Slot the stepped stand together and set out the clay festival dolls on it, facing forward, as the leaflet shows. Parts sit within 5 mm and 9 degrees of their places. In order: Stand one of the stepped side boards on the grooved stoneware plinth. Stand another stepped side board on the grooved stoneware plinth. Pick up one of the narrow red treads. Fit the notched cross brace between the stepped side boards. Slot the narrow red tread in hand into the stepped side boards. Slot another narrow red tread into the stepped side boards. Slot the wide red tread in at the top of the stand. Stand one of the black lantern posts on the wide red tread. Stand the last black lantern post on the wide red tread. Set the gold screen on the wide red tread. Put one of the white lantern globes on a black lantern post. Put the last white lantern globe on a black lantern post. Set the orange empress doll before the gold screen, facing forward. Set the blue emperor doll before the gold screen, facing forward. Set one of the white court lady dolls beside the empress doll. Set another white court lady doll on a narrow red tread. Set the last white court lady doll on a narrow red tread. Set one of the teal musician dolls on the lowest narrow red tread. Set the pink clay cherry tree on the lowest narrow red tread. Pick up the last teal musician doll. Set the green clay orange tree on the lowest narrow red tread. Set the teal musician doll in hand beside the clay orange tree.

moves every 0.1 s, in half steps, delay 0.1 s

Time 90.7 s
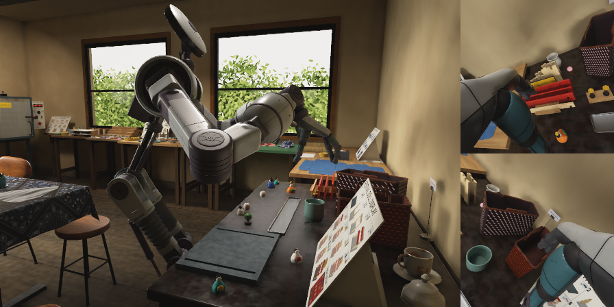C509 R582550531500600499600500502119t521486652i530630654m506630655e487535447 L584550675500600501400500498119t521513652i530370654m506370654e480543744

hold
R500498500t500503501i500497501m500496500 L496494507t500497501i500503501m500504500
R500494500t500507501i500493501m500493500 L489484517t500493501i500507501m500507500
R500492500t500510501i500490501m500490500 L477468536t500490501i500510501m500510500
Rt500511500i500490500m500489500 L460456556t500489500i500510500m500511500
R499498501t500510500i500490500m500489500 L446456576t500490500i500510500m500511500
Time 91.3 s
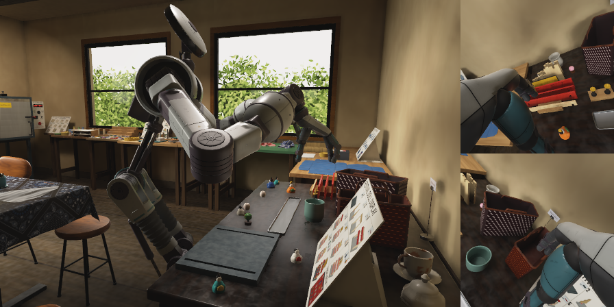C509 R582549531500600500600500502102t522497653i530619655m506620654e487535447 L580545681500600501400500498102t522503653i530381655m506380654e474537750

Rt500510500i500490500m500489500 L439470586t500490500i500510500m500511500
Rt500511500i500490500m500489500 L445484577t500490500i500510500m500511500
Rt500511500i500490500m500489500 L460494559t500489500i500510500m500511500
Rt500511500i500489500m500489500 L472500543t500488500i500511500m500511500e438444532
Rt500511500i500489500m500489500 L477502536t500489500i500511500m500511500e441430532
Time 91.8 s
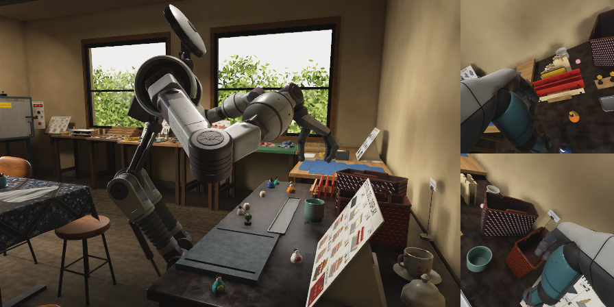C509 R581549532500600500600500502069t521513653i530602655m506602655e487535447 L567540698500600501400500498069t522487653i530398655m506398654e452521762

Rt500510500i500489500m500489500 L475502537t500490500i500511500m500511500e442442525
Rt500509500i500489500m500489500 L472502540t500491500i500510500m500510500e445488511
Rt500509500i500489500m500489500 L470508540t500492500i500506500m500505500e453540494
Rt500509500i500489500m500489500 L470510543t500498500i500504500m500503500e457574481
Rt500510500i500493500m500490500 L471510544t500497500e461576477
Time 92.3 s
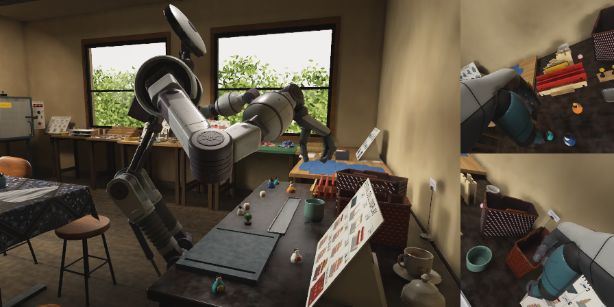C509 R582549531500600500600500502034t521529653i530583655m506583655e487535447 L559541709500600500400500498043t522474653i530411655m506411654e439522763

Rt500510500i500493500m500495500 L464514552500498500500i500503499m500502499e450572474
Rt500501499i500496499 L452524567t499500500i500500499m500501500e434574467
Rt501510497i500489497m500495498 L441536582t500499500i500499500e420580459
Rt500501500i500499500m500498500 L439544586
Rt500501501 L443554582
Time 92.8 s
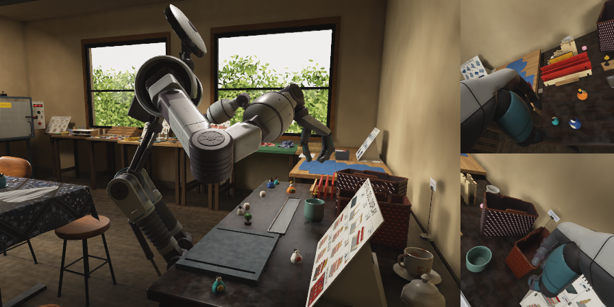C509 R581549532500600500600500502016t522539652i530574653m506576654e487535447 L547548725501600500400501498041t521473653i530411655m506412654e421542753

Rt499497501i500503501 L449562573
Rt501509498i500494498m500497499 L459560557
Rt500501500i500501500m500501500 L471548539
Rm500501500 L483530523
Ri500504501
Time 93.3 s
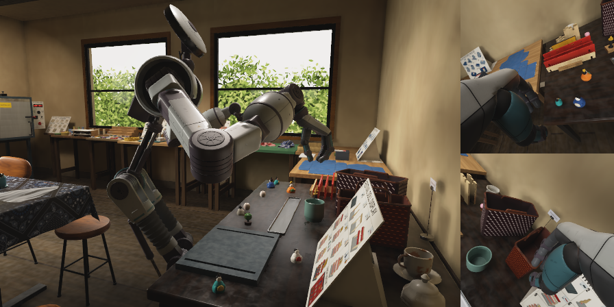C509 R582549532500600500600500502017t522540653i530576654m506577654e487535447 L537561739501600500400501498041t521472653i530411655m506412654e407552744

hold
hold
hold
hold
R500500503
R502502510504500501500
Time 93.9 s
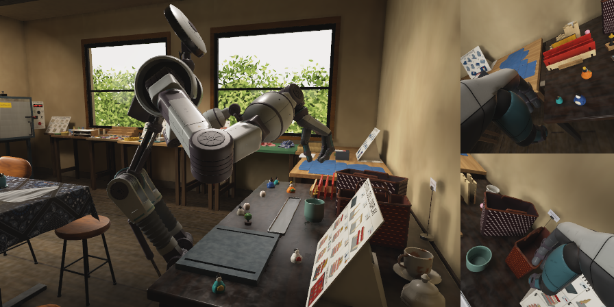C509 R582549532500600500600500502019t522538653i530577654m506578654e487535447 L537561739500600500400500498041t521472653i530411655m506412654e407552744

R503506520511502503500e503502503
R505508530516502504500e504502504
R505510541520502505500e510504507
R504512554526504508500e513510510
R505512564534506511500e514512514
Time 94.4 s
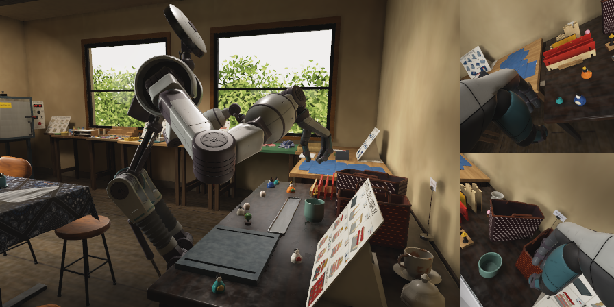C509 R582552541496599515600504500019t522538653i530577654m506578654e490536449 L537561739500600500400500498041t521472653i530411655m506412654e407552744

R507506573538506512500e516510515
R506506583543508516500e519510518
R504502593548510519500e522512521
R503496600554512525500e523516522
R505490605557514530500e526516525
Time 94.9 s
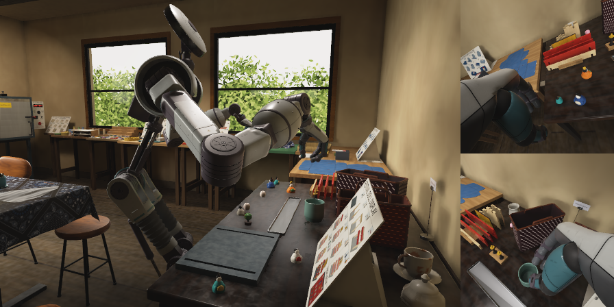C509 R583551568481580556597524498019t522538653i530577654m506578654e495540454 L537561739500600500400500498041t521472653i530411655m506412654e407552744

R506482609561516534500e529514528 L500500500
R507474610564520540500e530514529
R510468610566522547500e532516533
R516456607566524553500e535514536
R523452603567524560500e535512539
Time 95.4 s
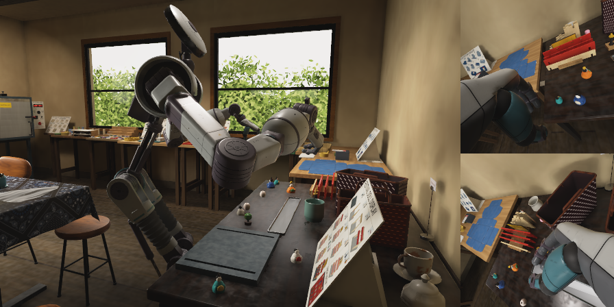C509 R585540599473527592579562505019t522538653i530577654m506578654e504543463 L537561739500600500400500498041t521472653i530411655m506412654e407552744

R531448597568526568500e537512542
R542446588568528574500e538512545
R552448581566528581500e540512547
R562452574565526585500e542508549
R573460565564526589500e542506552
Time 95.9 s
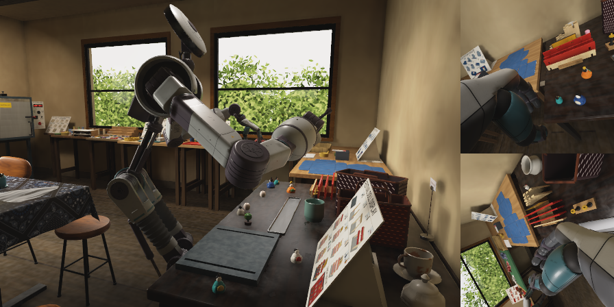C509 R597526619496465594533588534019t522538653i530577654m506578654e515546475 L537561739500600500400500498041t521472653i530411655m506412654e407552744

R583470558564526595500e543502553
R590484554562526599500e543500556
R596500548560526602500e545496557
R597514544558526601500e543492559
R595532542557526602500e545488560
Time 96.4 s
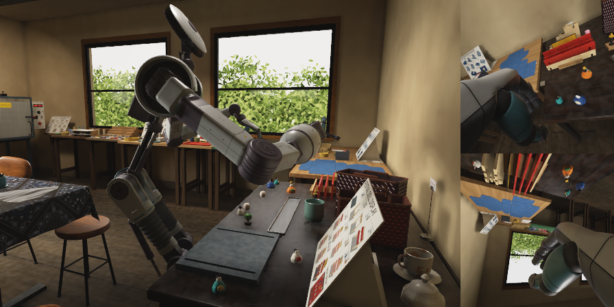C509 R623521631559446560475559577019t522538653i530577654m506578654e526546490 L537561739500600501400500498041t521472653i530411655m506412654e407552744

R594544541557526602500e546484561
R590554540557528602500
R583562538555530598500
R573566537554532597500e544472567
R564568537552536592500e545466569
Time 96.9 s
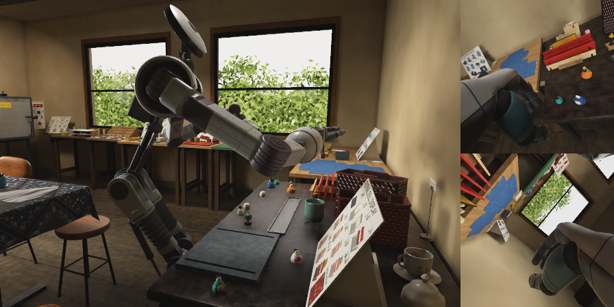C509 R648540641598507521481481596019t522538653i530577654m506578654e536543508 L537561739500600501400500498041t521472653i530411655m506412654e407552744

R554564536551540588500e542462571
R540568536547542584500e538464573
R529560533544544578500e537460572
R517560531541544573500e532462570
R508554530536546566500e528462569
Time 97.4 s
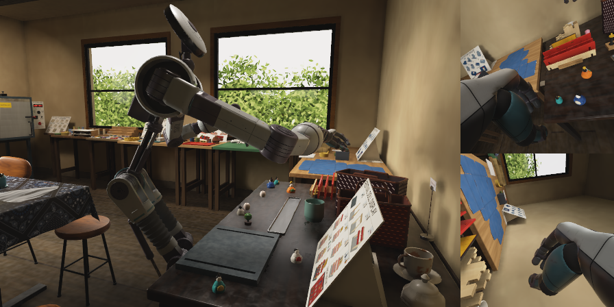C509 R656557648578562503535451580020t522538653i530577654m506578654e546534527 L537561739500600500400500498041t521472653i530411655m506412654e407552744

R499546527534546560500e525462566
R489542526528546555500e522462563
R483538523523544551500e518464559
R479532522521542545500e515466556
R478526517518542539500e512468554
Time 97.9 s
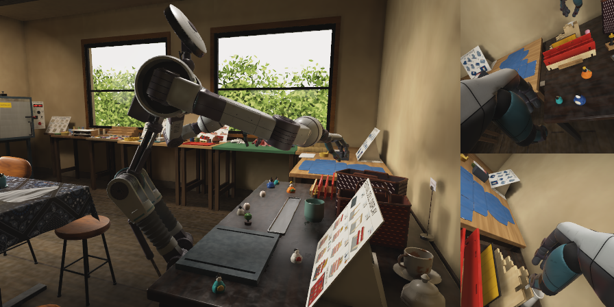C509 R651570655538593499585466541020t522538653i530577654m506578654e550525543 L537561739500600500400500498041t521472653i530411655m506412654e407552744

R473520516513538535500e511468549
R473516513509534531500e508472544
R476514510508532527500e506474540
R476512510506528523500e505478535
R480506509503524517500e503480531
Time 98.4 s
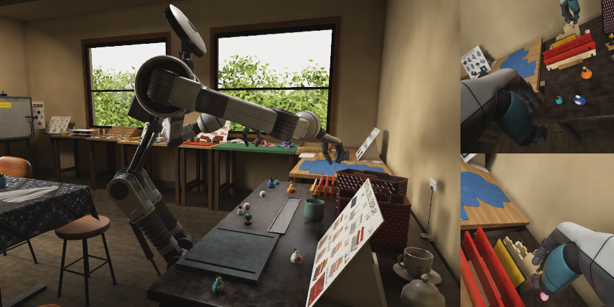C509 R644574657515599500598485514020t522538653i530577654m506578654e552518553 L537561739500600500400500498041t521472653i530411655m506412654e407552744

R480504506503520514500e503484525
R486504503500516511500e502488518
R492500503500510508500e500490514
R494502503
hold
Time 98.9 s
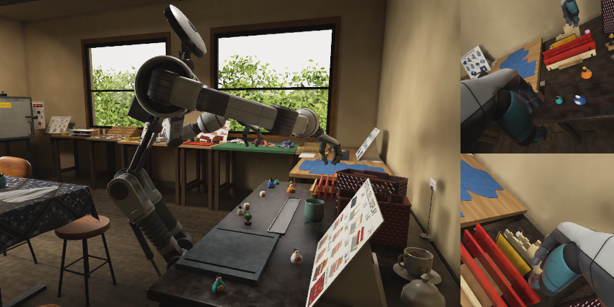C509 R640575659506600500600494502020t522538653i530577654m506578654e552516557 L537561739500600500400501498041t521472653i530411655m506412654e407552744

hold
hold
hold
B500501499
B500503498
B501507496
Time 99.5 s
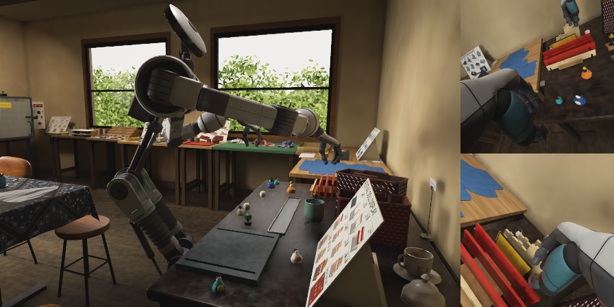C509 R640575658506600500600494501020t522538653i530577654m506578654e552516558 L538561739500600500400500498041t521472653i530411655m506412654e407552745

B502511493
B502515491
L501502504499500501500 B502519489
B503522487
B503525484
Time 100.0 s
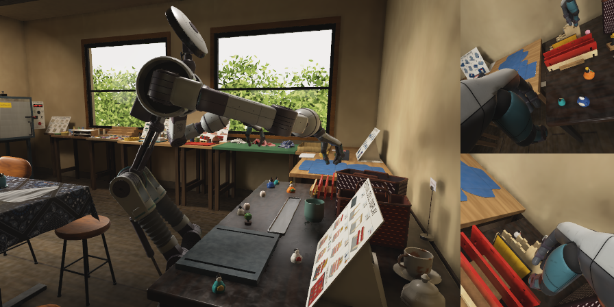C509 R643575659506600500600494498020t522538653i530577654m506578654e552516561 L543561743500600500400500501041t521472653i530411655m506412654e414552754

L500502500 B504528482
B504531480
B504533479
B505535478
B505537477
